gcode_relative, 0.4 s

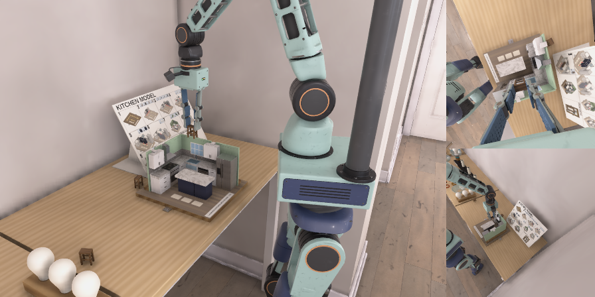R 387 -158 256, 0 -1 -100, 91 -41 0, 29. Base. Camera 125 918 662, 13 -90 -41, -99 -15 1

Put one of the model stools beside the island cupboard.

G91 G1 X38.0 Y70.4 Z-62.6 A-0.2 B-0.2 C2.3 S23.4
